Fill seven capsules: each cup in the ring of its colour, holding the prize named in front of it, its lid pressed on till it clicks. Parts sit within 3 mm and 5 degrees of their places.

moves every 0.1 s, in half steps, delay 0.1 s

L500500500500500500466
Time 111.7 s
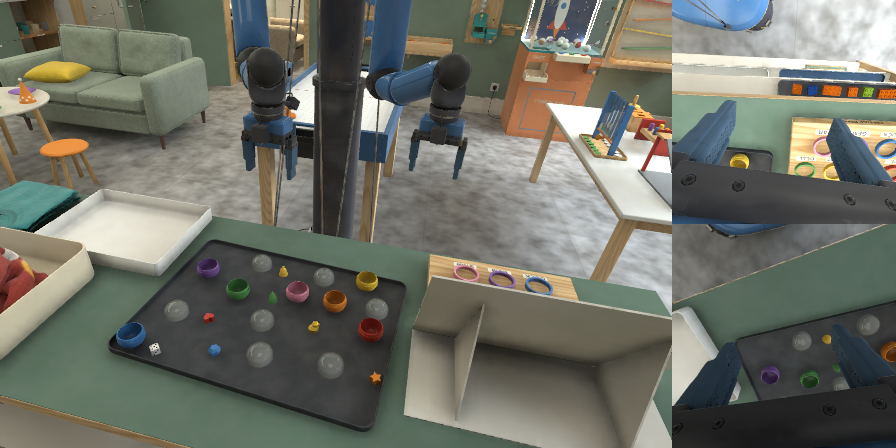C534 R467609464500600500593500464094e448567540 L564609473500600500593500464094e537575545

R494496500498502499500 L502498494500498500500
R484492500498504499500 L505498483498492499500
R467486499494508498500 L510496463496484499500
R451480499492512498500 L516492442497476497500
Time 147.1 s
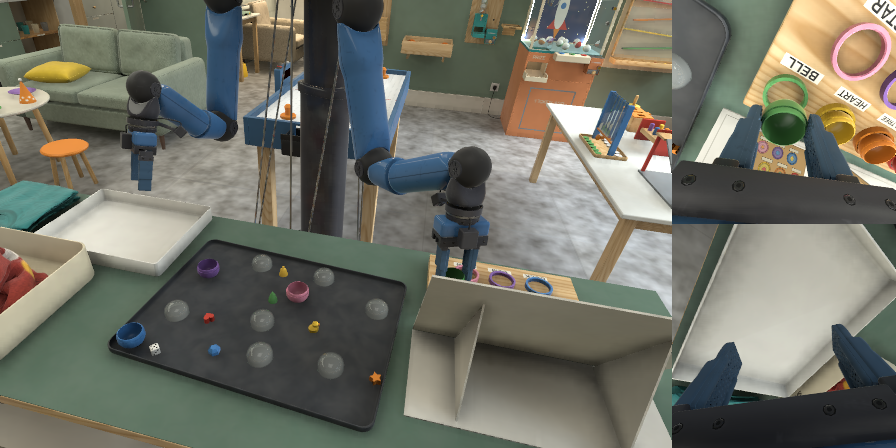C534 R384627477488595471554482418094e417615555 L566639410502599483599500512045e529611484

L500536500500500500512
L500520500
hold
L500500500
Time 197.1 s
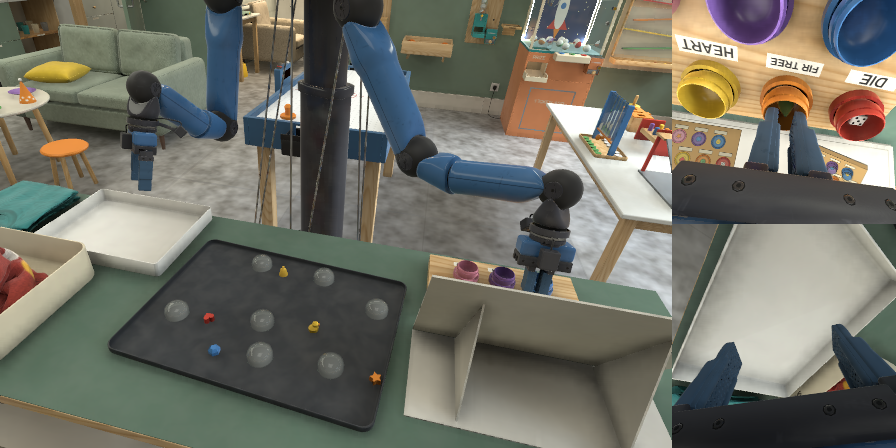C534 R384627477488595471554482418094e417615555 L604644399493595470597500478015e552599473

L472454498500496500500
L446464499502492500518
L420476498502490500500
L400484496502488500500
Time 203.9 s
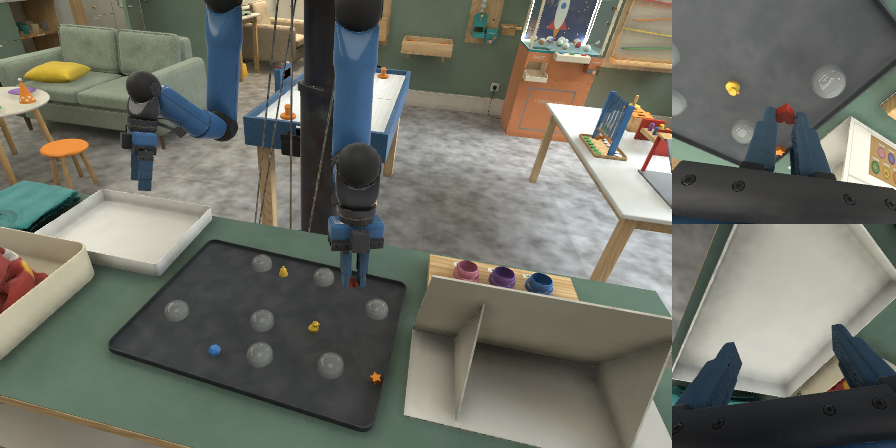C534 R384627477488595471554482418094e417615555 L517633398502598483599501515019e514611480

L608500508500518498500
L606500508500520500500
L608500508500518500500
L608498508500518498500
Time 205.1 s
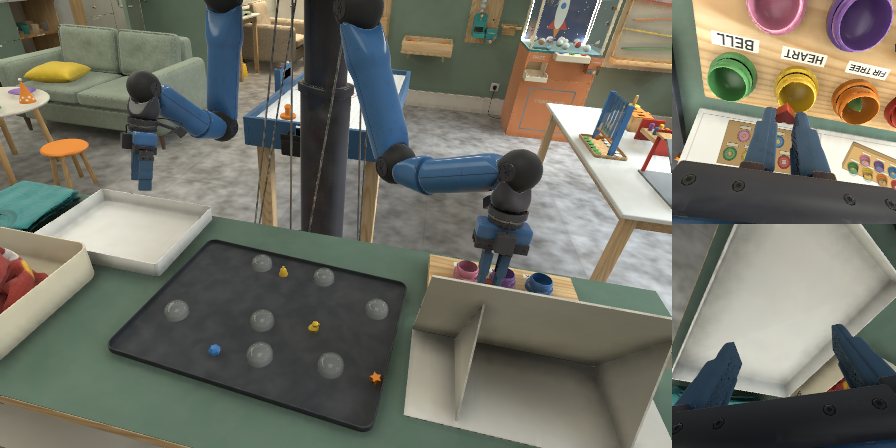C534 R384627477488595471554482418094e417615555 L583636404496599483598501478019e541604475

hold
hold
hold
L498514500
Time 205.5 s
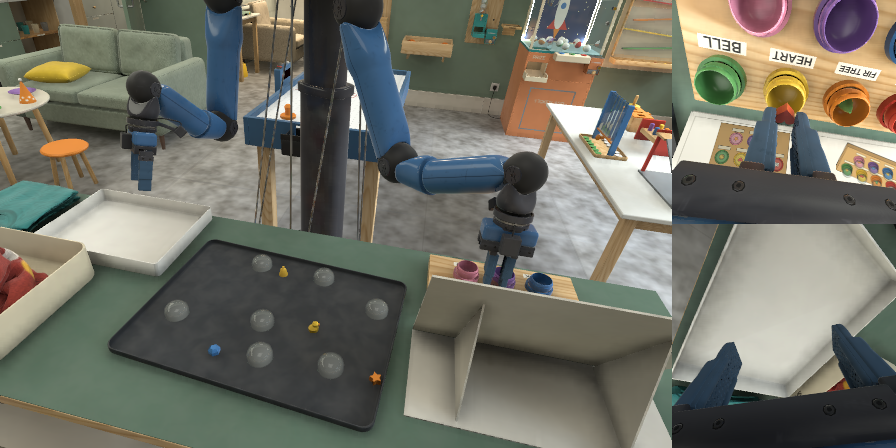C534 R384627477488595471554482418094e417615555 L585637404496599483597500478019e542604474

L498528500
L500528500
L500522500498500500515
L500512500
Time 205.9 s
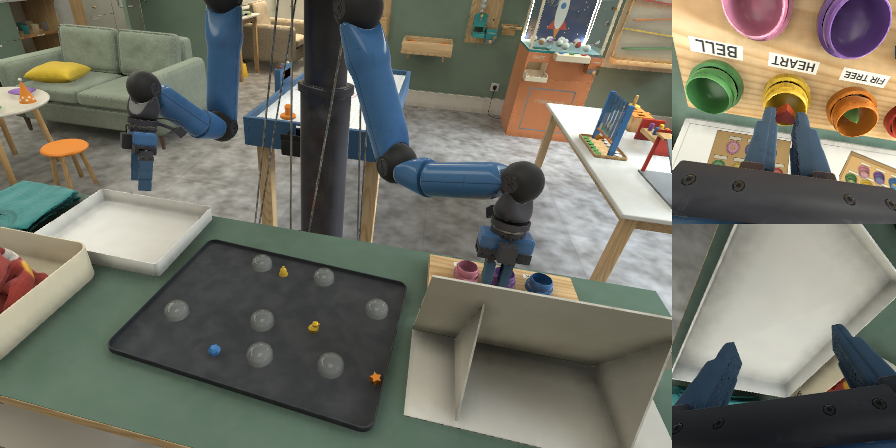C534 R384627477488595471554482418094e417615555 L585642404496599483597500478019e541604475

L500504500500500500500
hold
hold
hold
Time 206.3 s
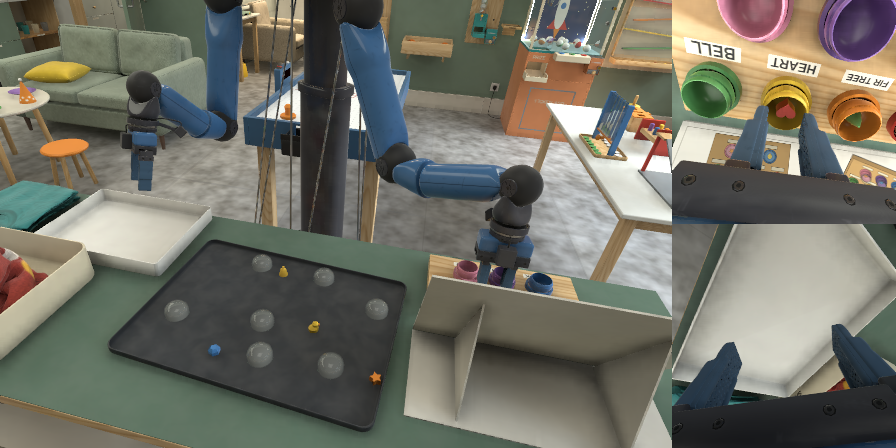C534 R384627477488595471554482418094e417615555 L585643404496598483597500478034e541605476

hold
hold
L492482504
L478466507
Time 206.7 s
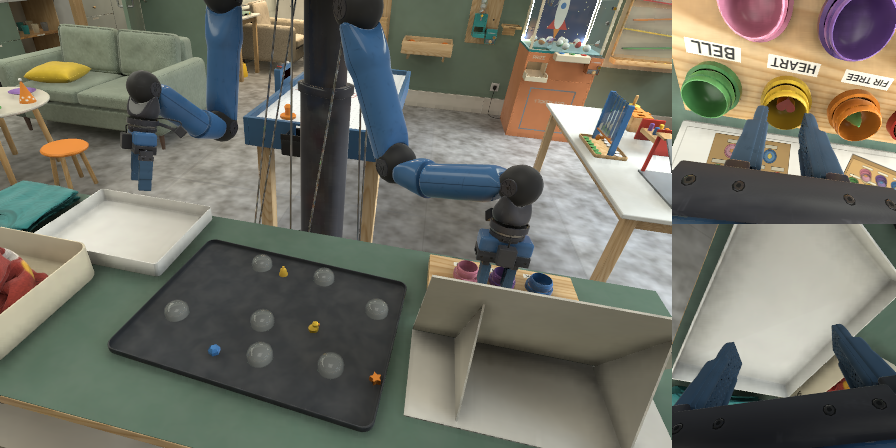C534 R384627477488595471554482418094e417615555 L585642404496598483597500478034e541605476

L445468513498500500500
L417478519496500502484
L400486525494500502500
L394490526492500502500
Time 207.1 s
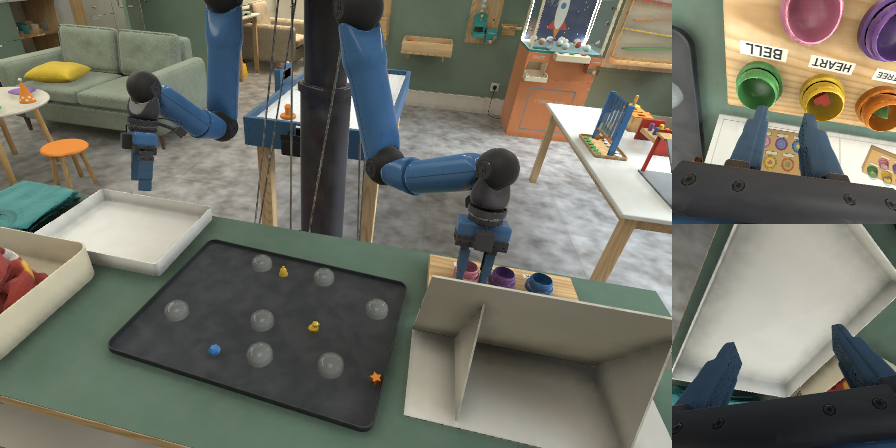C534 R384627477488595471554482418094e417615555 L571636407496598481598500478034e535608479

L390496528492500504500
L390498528492500504500
L392500526492502504500
L392500526492502504500
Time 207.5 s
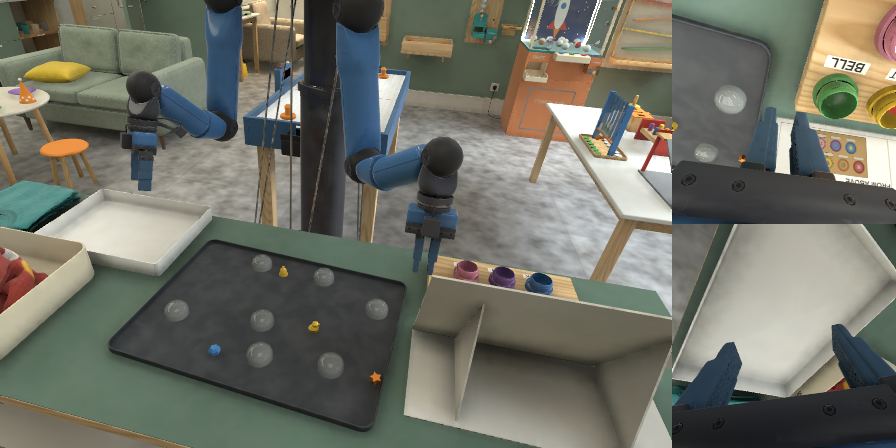C534 R384627477488595471554482418094e417615555 L548635412495597474598499478018e523614491

L392500526492500504500
L392500526492500504500
L392500526492500504500
L392502526492500504500
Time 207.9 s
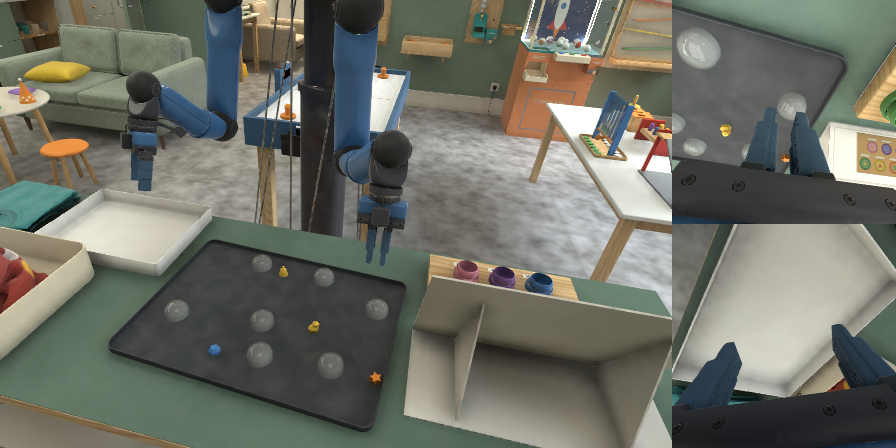C534 R384627477488595471554482418094e417615555 L524635418494595468598499478018e516616505

L390502526492500504500
L392504526492502504500
L392506526492502504500
L392512526494500504500
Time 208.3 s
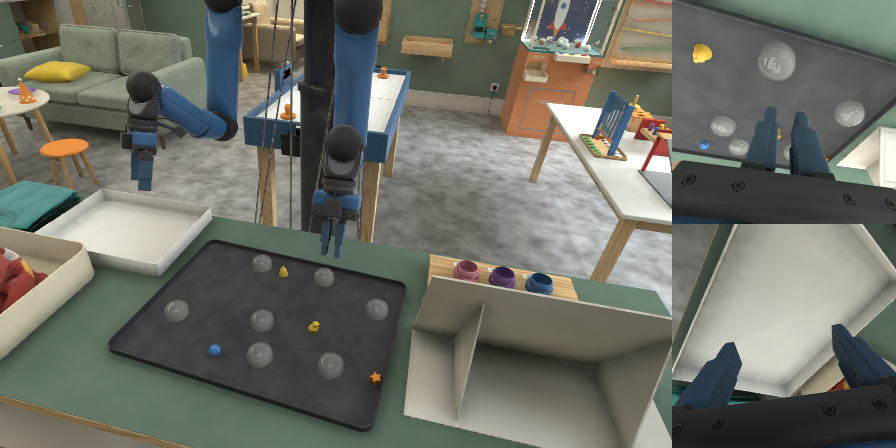C534 R384627477488595471554482418094e417615555 L501636424492592463597499478018e514617516

L397520524494500504500
L407528523494500504500
L435534516
L464534508496502502500
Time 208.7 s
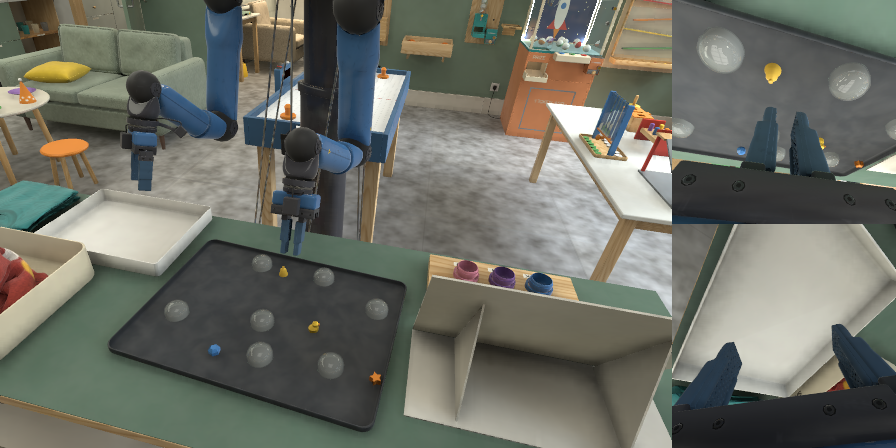C534 R384627477488595471554482418094e417615555 L480640429491591458598500478018e518616520

L486522503
L496508502
hold
hold
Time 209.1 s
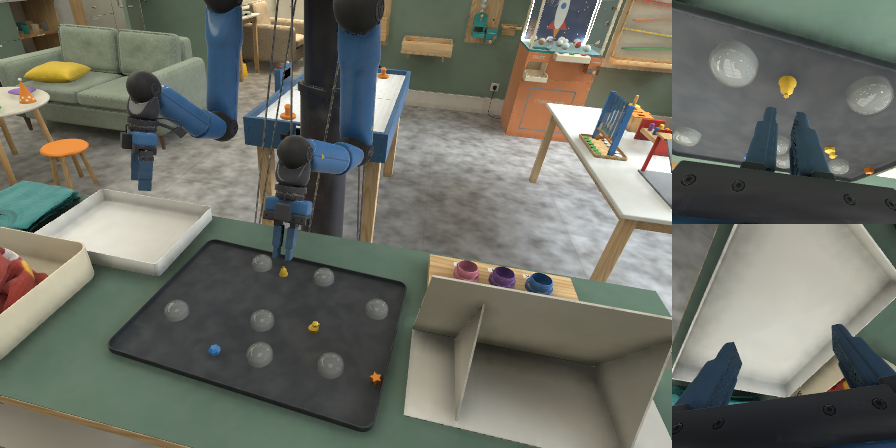C534 R384627477488595471554482418094e417615555 L477644429490590457597500478018e519616521

L500516500
L500530500
L500532500
L500524500
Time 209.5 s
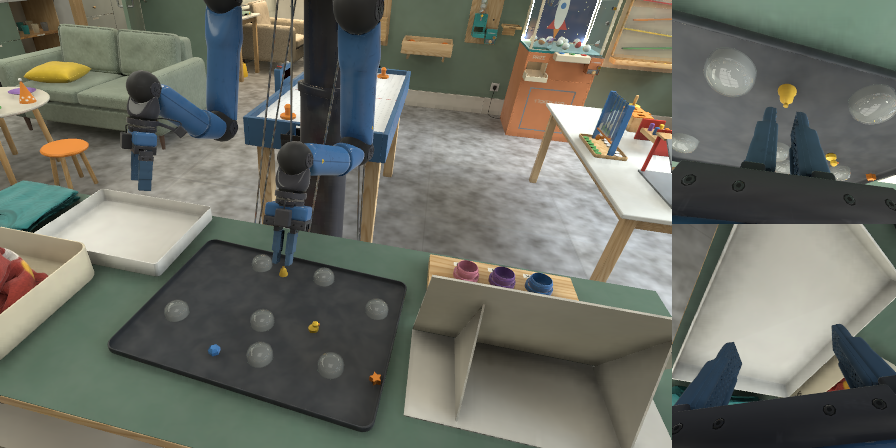C534 R384627477488595471554482418094e417615555 L477649429490590457597500478018e520616522

L500514500
hold
hold
L500498500500500500482
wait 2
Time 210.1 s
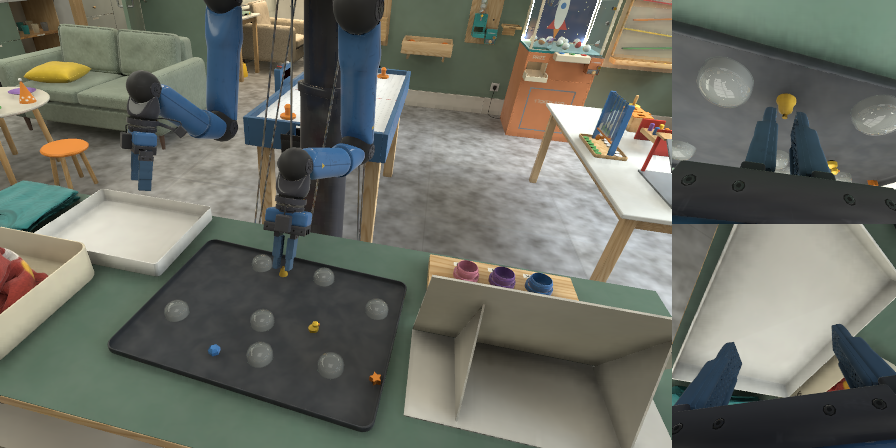C534 R384627477488595471554482418094e417615555 L477651429490590457597500478018e520616523

hold
hold
hold
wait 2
L502476500
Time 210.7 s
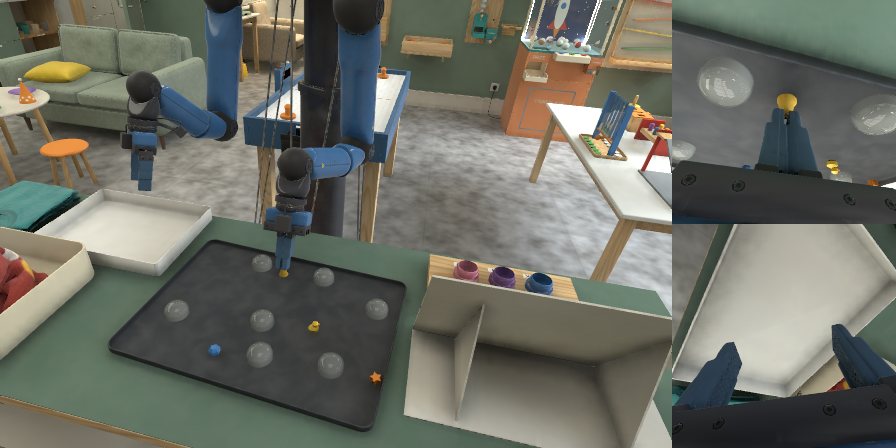C534 R384627477488595471554482418094e417615555 L477651429490590457597500478004e520616523

L506452498
L524436493
L549430489
L573440482
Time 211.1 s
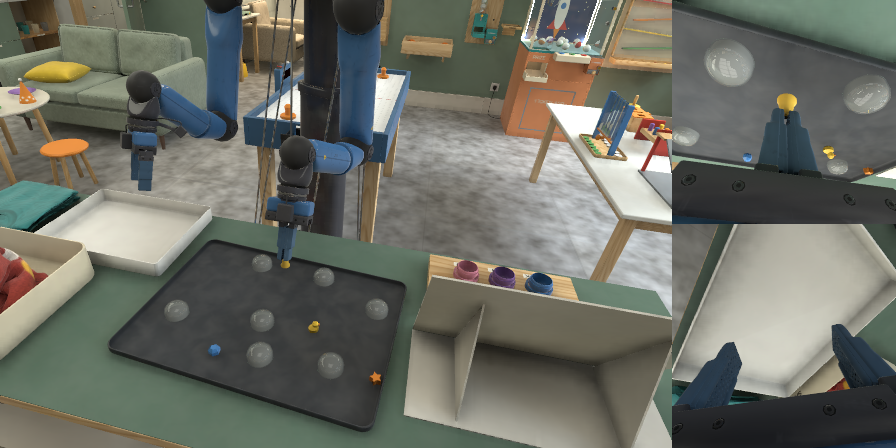C534 R384627477488595471554482418094e417615555 L479642429490590457597500477004e519616521

L589456479
L600470475
L604480474
L606488474
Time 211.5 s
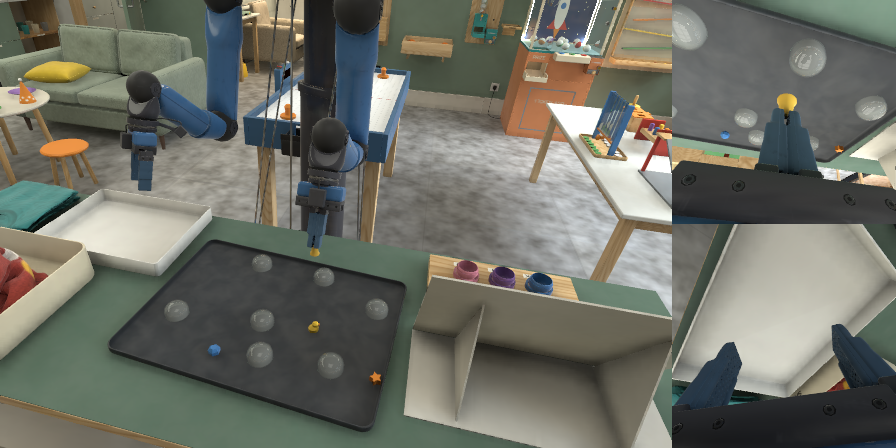C534 R384627477488595471554482418094e417615555 L497632424489590457597500477004e515616519

L606494474
L606500474
L606500474
L606502474
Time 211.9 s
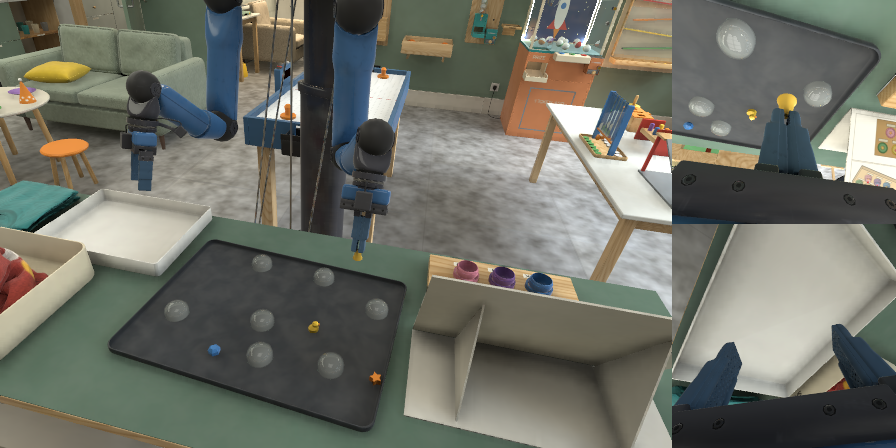C534 R384627477488595471554482418094e417615555 L520630419490590457597500477004e514617513

L606502474
L608502474
L606504474
L602506476
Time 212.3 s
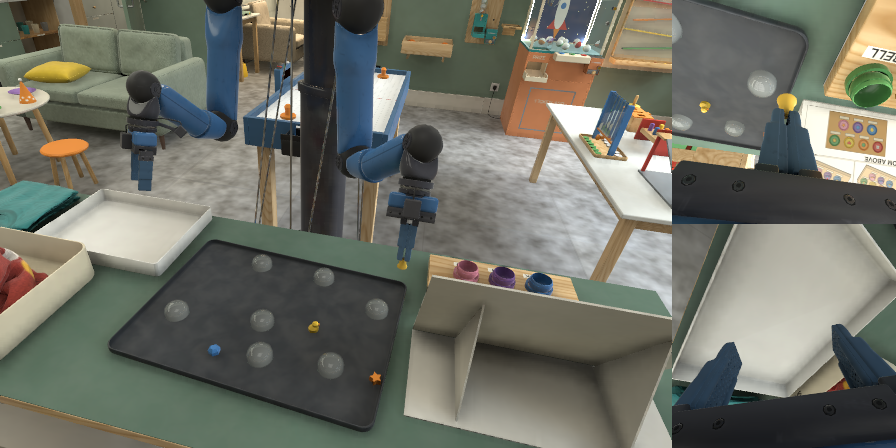C534 R384627477488595471554482418094e417615555 L543630413490590457597500477004e519616502

L593508477
L571510482
L547512489
L522508495
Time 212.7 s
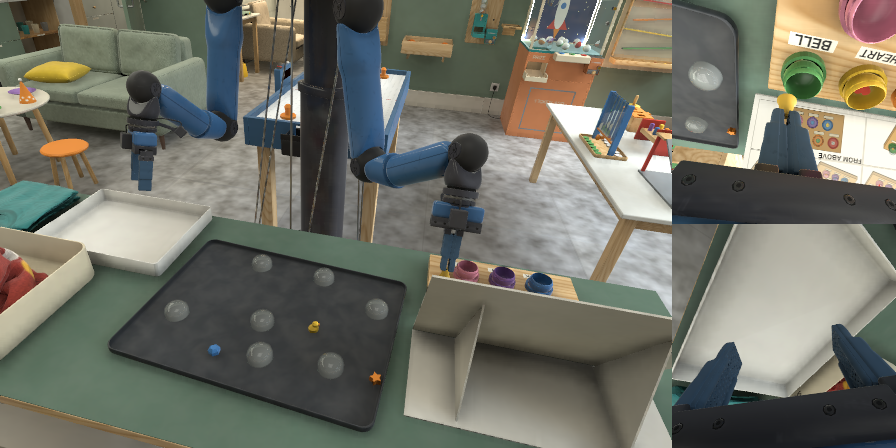C534 R384627477488595471554482418094e417615555 L563632409490590457597500477004e527614493

hold
L500498500
hold
L500502500
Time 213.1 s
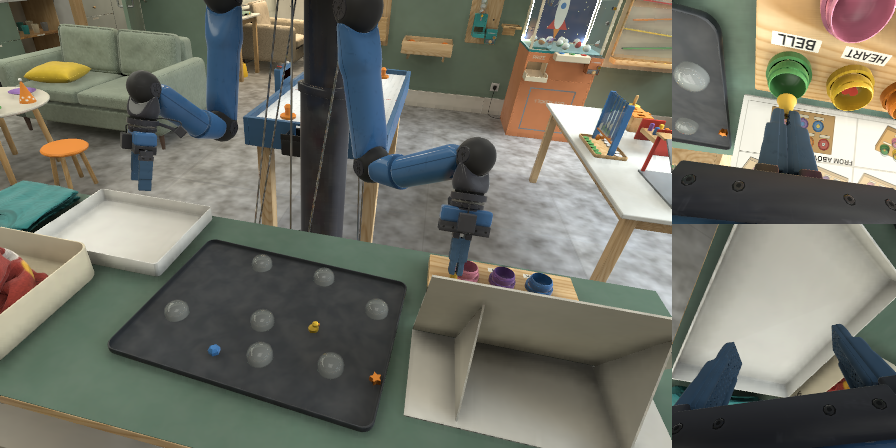C534 R384627477488595471554482418094e417615555 L566633408490590457597500478004e529613492

L500514500
L500526500
L498538500
L498542500
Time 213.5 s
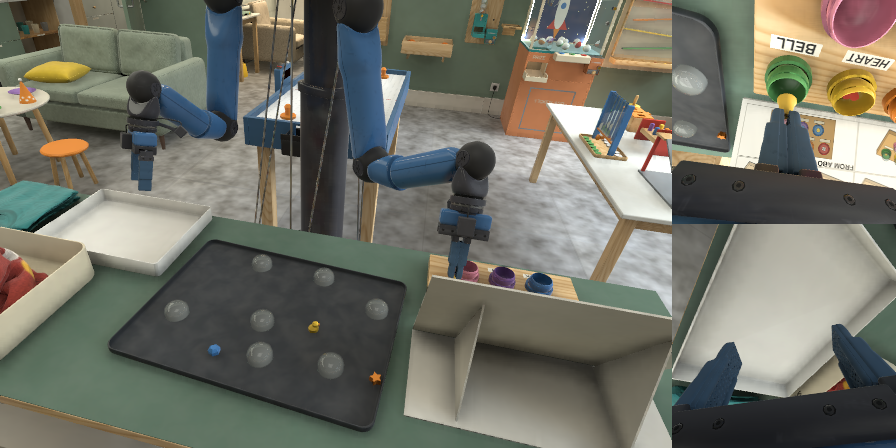C534 R384627477488595471554482418094e417615555 L566636408490590457597500478004e528613493

L500536500
L502524500500500500510
L500512502500500500505
hold
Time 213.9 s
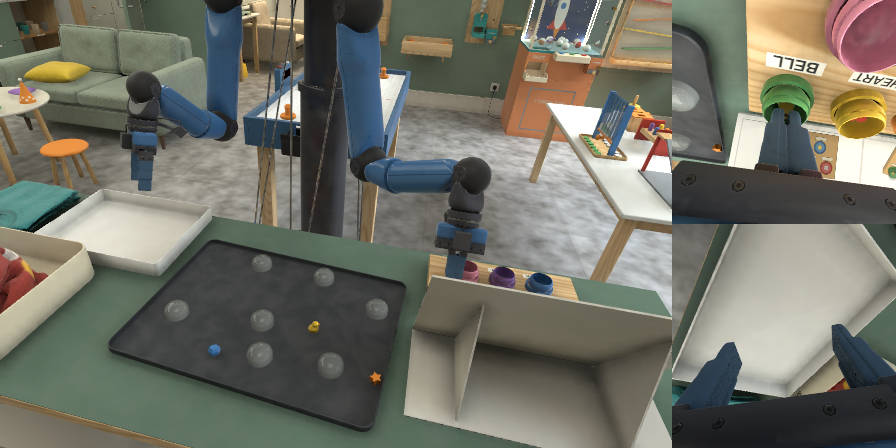C534 R384627477488595471554482418094e417615555 L566644408490590457597500477004e527614495

hold
hold
hold
hold
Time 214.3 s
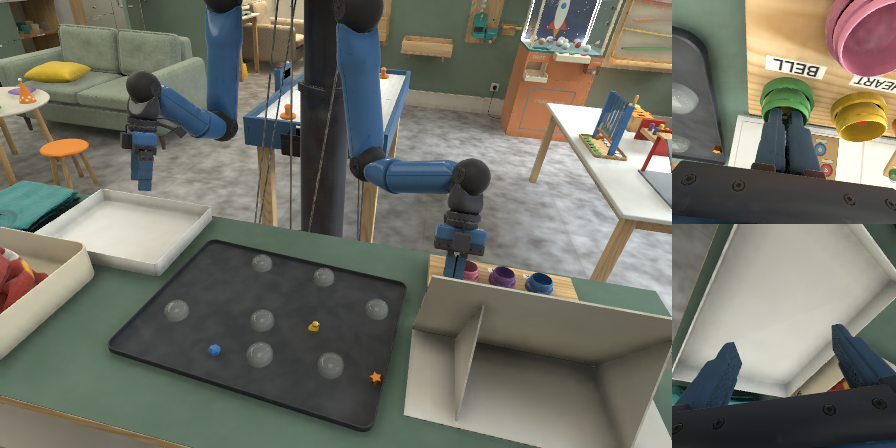C534 R384627477488595471554482418094e417615555 L566644408490590457597500477007e526614495

hold
L500478500
L496458498
L478456493504500500500
L457466488508500498517
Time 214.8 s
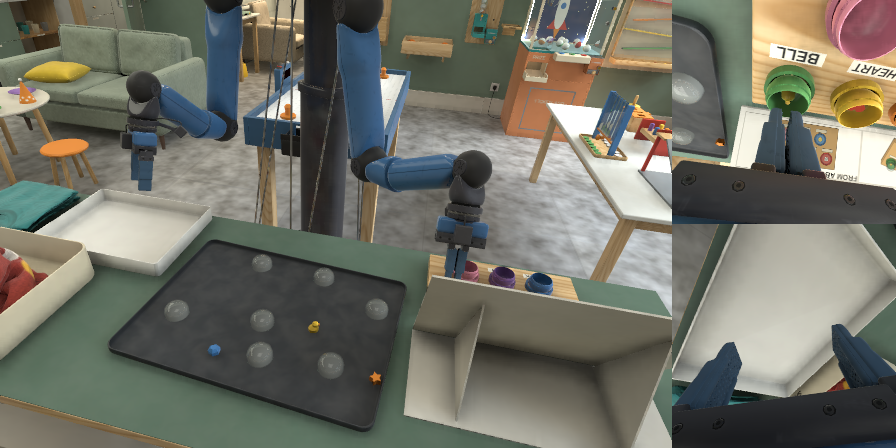C534 R384627477488595471554482418094e417615555 L565639408490590457597500478007e527614494

L431474482512500497500
L411482477514500497500
L403490475516500497500
L403494475516500497500
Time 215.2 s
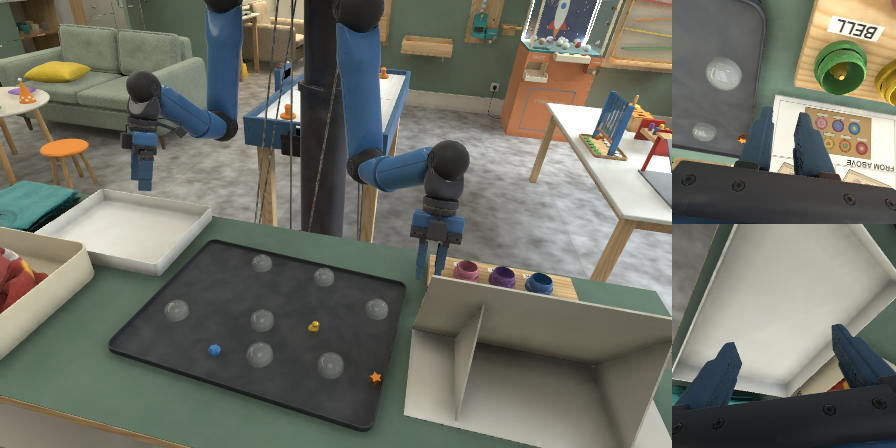C534 R384627477488595471554482418094e417615555 L549634403492594466597500478024e525613490

L403496475516500495500
L403500475518500495500
L403502475516500497500
L401504475516500497500
